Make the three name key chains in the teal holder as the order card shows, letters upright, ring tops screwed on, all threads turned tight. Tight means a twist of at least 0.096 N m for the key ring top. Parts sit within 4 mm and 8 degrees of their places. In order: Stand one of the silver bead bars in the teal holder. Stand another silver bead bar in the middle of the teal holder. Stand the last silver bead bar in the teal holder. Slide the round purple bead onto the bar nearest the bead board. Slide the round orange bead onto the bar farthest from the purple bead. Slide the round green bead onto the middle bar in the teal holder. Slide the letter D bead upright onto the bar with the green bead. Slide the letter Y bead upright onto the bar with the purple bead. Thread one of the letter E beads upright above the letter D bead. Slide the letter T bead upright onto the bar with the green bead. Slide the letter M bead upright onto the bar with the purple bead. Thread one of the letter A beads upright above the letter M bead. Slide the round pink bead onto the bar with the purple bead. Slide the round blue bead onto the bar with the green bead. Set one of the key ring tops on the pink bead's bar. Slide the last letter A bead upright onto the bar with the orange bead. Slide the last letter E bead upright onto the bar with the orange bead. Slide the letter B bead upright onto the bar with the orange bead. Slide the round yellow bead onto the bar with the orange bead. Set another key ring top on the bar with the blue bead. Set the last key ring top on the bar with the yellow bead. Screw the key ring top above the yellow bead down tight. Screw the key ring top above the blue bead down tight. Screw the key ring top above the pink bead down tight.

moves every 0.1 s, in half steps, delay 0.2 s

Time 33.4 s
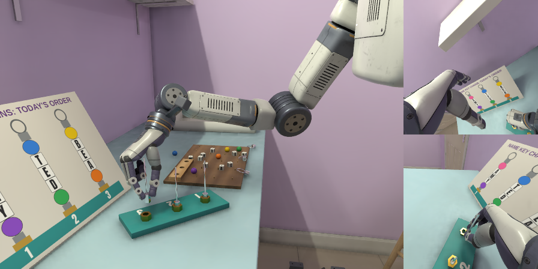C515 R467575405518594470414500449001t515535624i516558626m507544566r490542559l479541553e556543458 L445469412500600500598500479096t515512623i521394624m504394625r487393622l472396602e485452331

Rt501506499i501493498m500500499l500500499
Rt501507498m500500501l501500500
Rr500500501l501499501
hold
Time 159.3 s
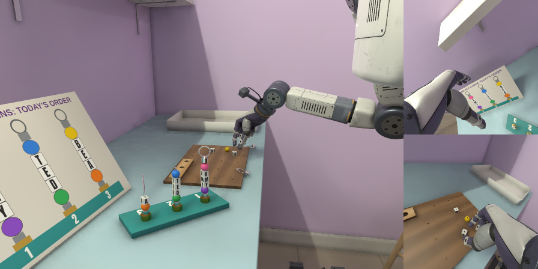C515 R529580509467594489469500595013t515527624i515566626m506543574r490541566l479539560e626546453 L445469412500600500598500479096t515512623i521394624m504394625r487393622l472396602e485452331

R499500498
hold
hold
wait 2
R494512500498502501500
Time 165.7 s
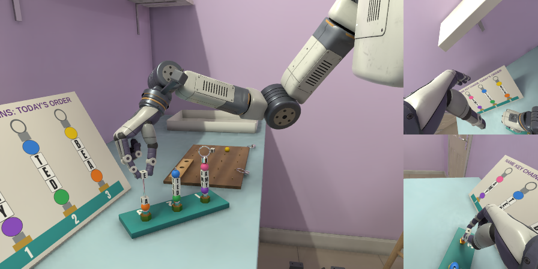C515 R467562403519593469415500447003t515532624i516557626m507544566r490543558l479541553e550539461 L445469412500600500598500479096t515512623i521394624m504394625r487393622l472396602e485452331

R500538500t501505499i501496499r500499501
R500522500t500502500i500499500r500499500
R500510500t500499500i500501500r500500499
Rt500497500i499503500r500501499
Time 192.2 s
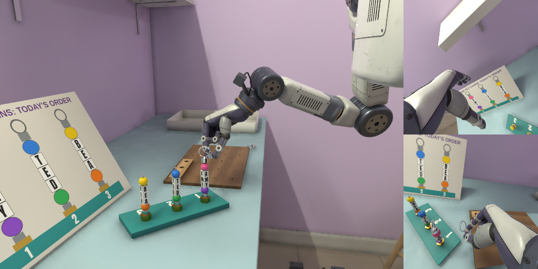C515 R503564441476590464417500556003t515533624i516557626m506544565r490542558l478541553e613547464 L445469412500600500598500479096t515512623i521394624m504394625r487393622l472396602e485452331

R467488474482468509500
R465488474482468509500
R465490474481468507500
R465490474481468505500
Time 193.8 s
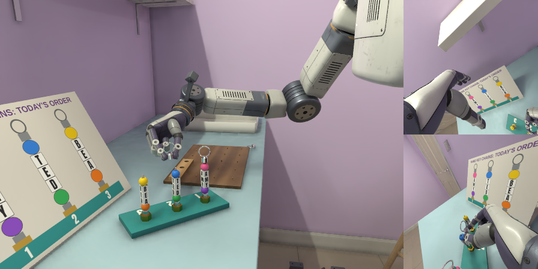C515 R479559420526554420405500469003t516533625i516558626m506544567r490541560l479541554e571539479 L445469412500600500598500479096t515512623i521394624m504394625r487393622l472396602e485452331

hold
hold
hold
hold
hold
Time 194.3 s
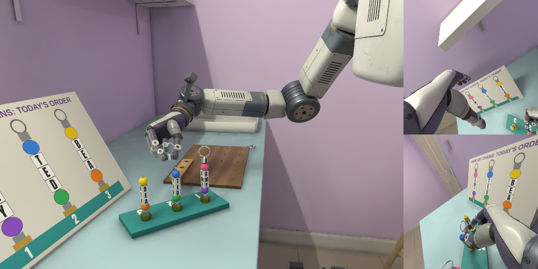C515 R479559420526554420405500469003t516533625i516558626m506544567r490541560l479541554e570539478 L445469412500600500598500479096t515512623i521394624m504394625r487393622l472396602e485452331

R505502490498500501500
R512504481496500501500
R515504477496500501500
R513504478496500501500
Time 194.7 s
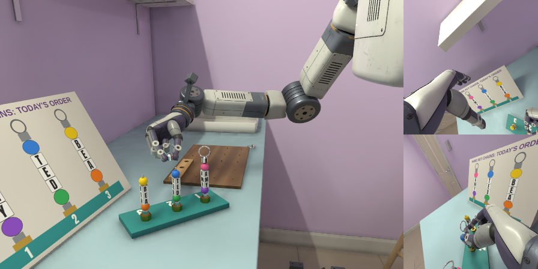C515 R479559419526554420405500469003t516533625i516558626m506544567r490541560l479541554e570539478 L445469412500600500598500479096t515512623i521394624m504394625r487393622l472396602e485452331

R511504483
R507506489498500501500
R502508495
R501510497
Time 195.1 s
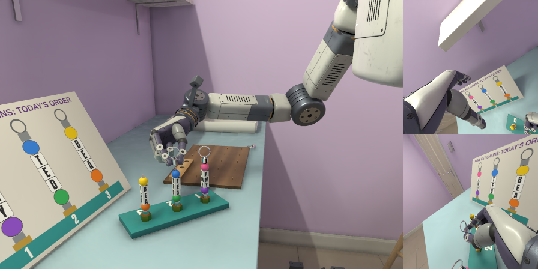C515 R482560414525552419405498469003t516533625i516558626m506544567r490541560l479541554e573541476 L445469412500600500598500479096t515512623i521394624m504394625r487393622l472396602e485452331

R500510500
R500512500
hold
hold
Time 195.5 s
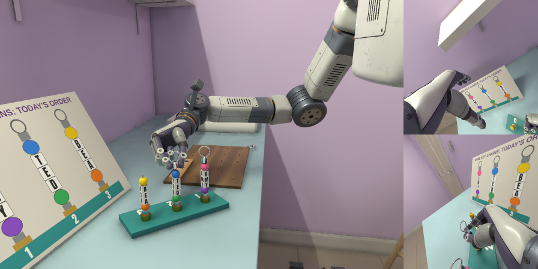C515 R482562414525552418405498469003t516533625i516558626m506544567r490541560l479541554e573542476 L445469412500600500598500479096t515512623i521394624m504394625r487393622l472396602e485452331

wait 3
R500498500
R500494500
R500492500
R502494499
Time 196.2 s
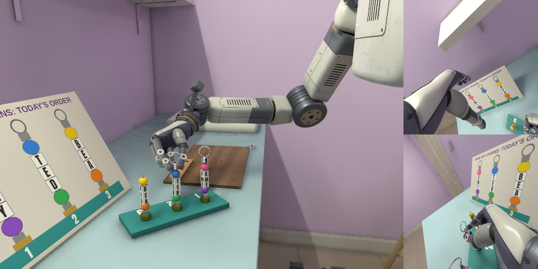C515 R483562414525552418405498469003t515533625i516558626m506544567r490541560l479541554e574542475 L445469412500600500598500479096t515512623i521394624m504394625r487393622l472396602e485452331

R504496501
R508498499
R508498499
R508500499
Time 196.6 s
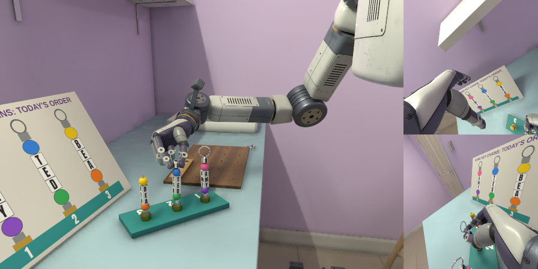C515 R483561414525552418405498469003t515533625i516557626m506544567r490541560l479541554e574542476 L445469412500600500598500479096t515512623i521394624m504394625r487393622l472396602e485452331

hold
hold
hold
hold
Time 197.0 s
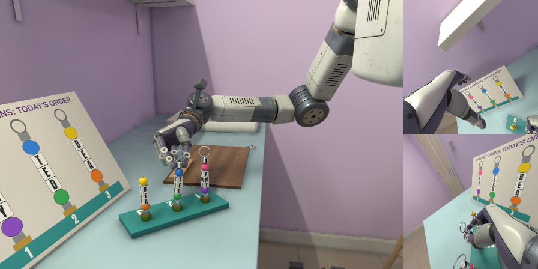C515 R484561414525552418405498469003t515533625i516557626m506544567r490541560l479541554e575542476 L445469412500600500598500479096t515512623i521394624m504394625r487393622l472396602e485452331

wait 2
R497500499
R494500500
R492500501
R492502503
R494504502
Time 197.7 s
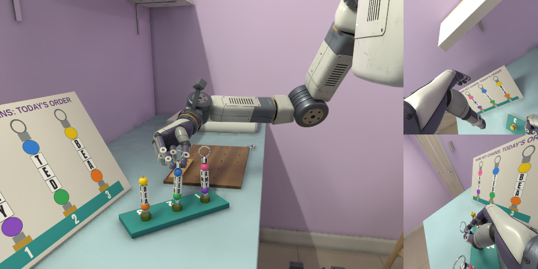C515 R484561413525552418405498469003t515533625i516557626m506544567r490541560l479541554e575542476 L445469412500600500598500479096t515512623i521394624m504394625r487393622l472396602e485452331

R496504501
R500506500
R500506500
R500504500
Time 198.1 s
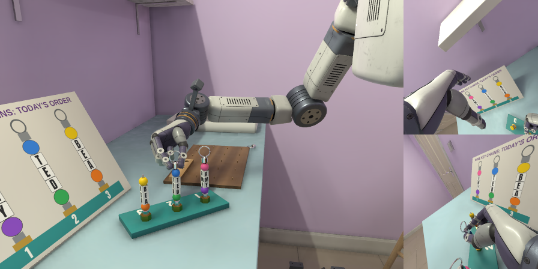C515 R482562414525552418405498469003t515533625i516557626m506544567r490541560l479541554e573542476 L445469412500600500598500479096t515512623i521394624m504394625r487393622l472396602e485452331

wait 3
Rt501504499i500496499m500500501r500500501
Rt500501500i500499500r500500501
Rt500499500i500501500m500500499r500500499
Rt500497500i500503500m500500499r500500499
Rt500495500i500505500
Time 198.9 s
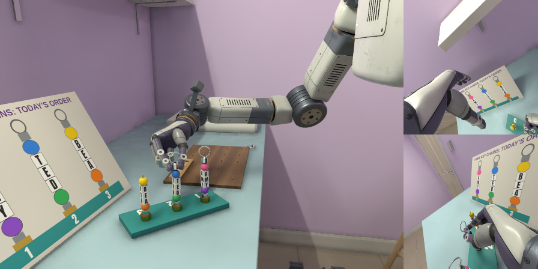C515 R482563414525552418405498469004t516532625i516558627m506544568r490541560l479541554e574542475 L445469412500600500598500479096t515512623i521394624m504394625r487393622l472396602e485452331

Rt500488500i499513499m500499503r500500502l500500502
Rt500493500i499511499m500498504r500499505
Ri499507499m500499504
Rt500501500i500501500m500499503r500499503l500500502
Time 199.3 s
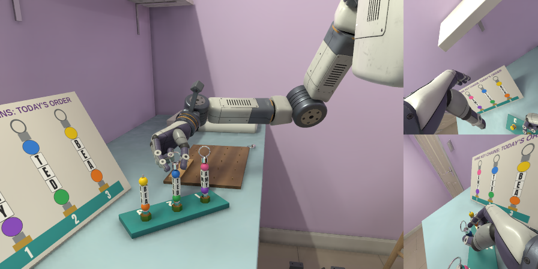C515 R483563414525552418405498469016t516524625i516567626m506544569r490541561l479541555e574542475 L445469412500600500598500479096t515512623i521394624m504394625r487393622l472396602e485452331

Rm500500502r500500502
Ri500499500m500500502
Rm500501502l500499501
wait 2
R504488516508504504500t500504499i500497499l501499501
R511478536517510505500t500509498i501493498m500500498r500500498l501500499
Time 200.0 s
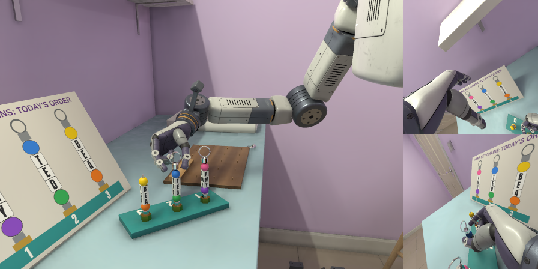C515 R482563414525552418405498469018t516524625i515570626m506543574r490540566l478540558e574542475 L445469412500600500598500479096t515512623i521394624m504394625r487393622l472396602e485452331

R527484563528520507500t500503500i500498500m500500501r499500500l500500501
R543494582538526510500t500504499i500496499m500500499r500500499l500500499
R552502592541526508500t500504499i500496499m500500497r500500497l500500498
R552506592540524505500t499500500i500501500m500500501r500500501l500500501
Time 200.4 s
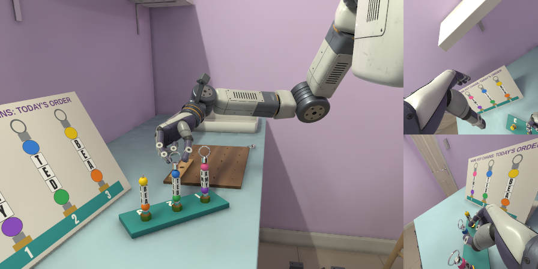C515 R485560421517562423403498477010t516530624i516565624m506543573r490540565l479540558e580539482 L445469412500600500598500479096t515512623i521394624m504394625r487393622l472396602e485452331

R552508592539524503500t500502500i500499500m499500500r499500500l501500500
R552510592537524502500t499498501i499503501m500500502r500500502l500500502
R552512592536522500500t500503500i500497500m500500499r500500499l500500499
R552514592535522498500t500496501i499502501m500500502r500500501l500500501e566460519
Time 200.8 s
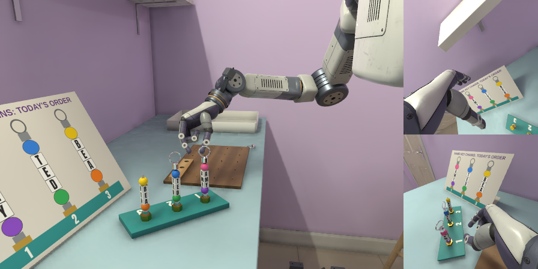C515 R495562442501583444400498495008t515531624i516565624m506543573r490540565l479539558e598529495 L445469412500600500598500479096t515512623i521394624m504394625r487393622l472396602e485452331

R552516592535522496500r500500501
R552518592534522494500
R550518590536522493500
R550518590535524492500
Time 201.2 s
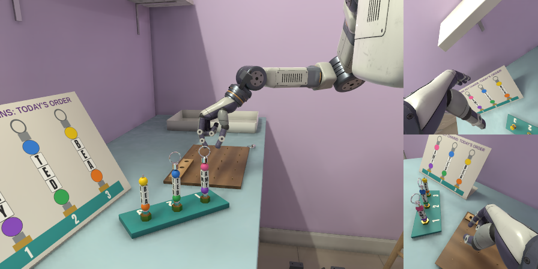C515 R506565463494594468401498512010t515529624i515566625m506543574r490540565l478539559e613519500 L445469412500600500598500479096t515512623i521394624m504394625r487393622l472396602e485452331

R550520592535524490500
R551522594534524488500
R551524594533524486500
R549524593532524484500
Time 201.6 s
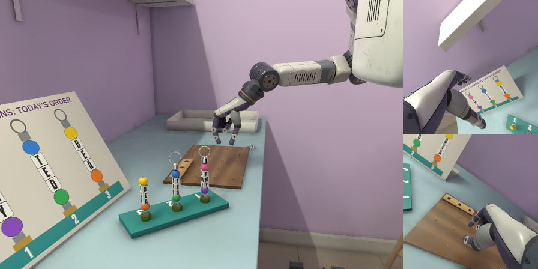C515 R517569484496600494404498528012t515528625i515567625m506543575r490540566l478539559e624514499 L445469412500600500598500479096t515512623i521394624m504394625r487393622l472396602e485452331

R549526593534524483500
R549528593534526481500
R550530590533526480500
R547530589534528475500e487514498
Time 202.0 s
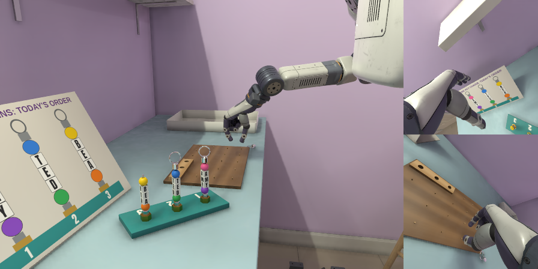C515 R528573505507598518410498543012t515528625i515567625m506543575r490540566l478539559e629514496 L445469412500600500598500479096t515512623i521394624m504394625r487393622l472396602e485452331

R544532586533528473500e473518501
R539532579531526474500e468524499
R532530559524522479500e471526496
R522524537516516486500
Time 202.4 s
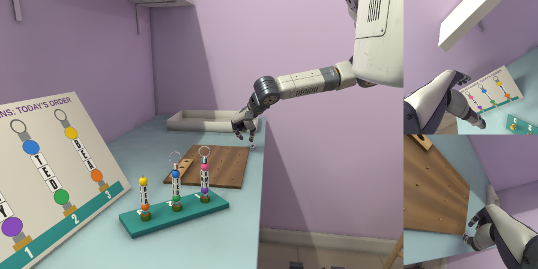C515 R539579525528588538420500560012t515528625i515567625m506543575r490540566l478539559e626517496 L445469412500600500598500479096t515512623i521394624m504394625r487393622l472396602e485452331

R511514517507508491500
R504506505503502497500
hold
hold
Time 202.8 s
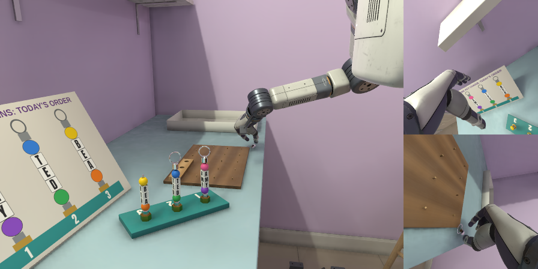C515 R544583534542579544428500569012t515528625i515567625m506543575r490540566l478539559e622521495 L445469412500600500598500479096t515512623i521394624m504394625r487393622l472396602e485452331

hold
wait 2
R504512505499498498500
R509524507
R511528507
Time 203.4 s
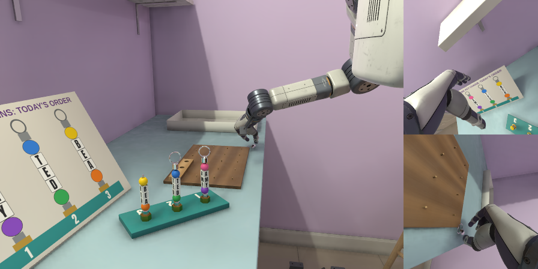C515 R544584534542579545428500569012t515528625i515567625m506543575r490540566l478539559e622521495 L445469412500600500598500479096t515512623i521394624m504394625r487393622l472396602e485452331

R506522506t500506500i500495500
R504514505
R501506504t500506500i501495500
Rt500505500i501495500
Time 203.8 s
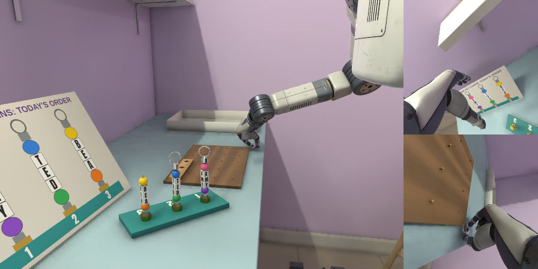C515 R546589536543579545427501568011t515529625i515566625m506543575r490540566l478539559e622522494 L445469412500600500598500479096t515512623i521394624m504394625r487393622l472396602e485452331

Rt500505500i500495500
R502502499t500501500i500496500
Rt500505498i500495498m500500499
R500500500t501506498i501494498m500500497r500500497l501500498
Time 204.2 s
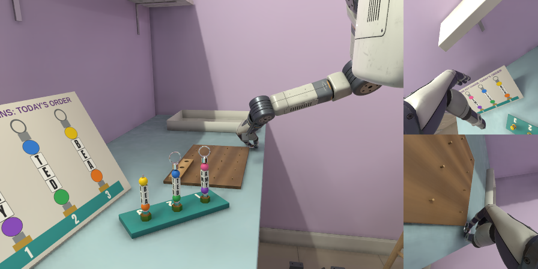C515 R546589536542579545427500568002t515535625i516561626m506543575r490540566l478539559e622522494 L445469412500600500598500479096t515512623i521394624m504394625r487393622l472396602e485452331

R500488500t501509497i502492497
R497474497498498501500t500506499i501494499m500500497r500500497l501500497
R490466484494490506500m500500497r500500497
R481468466487484511500m500500497r500501498l500500498
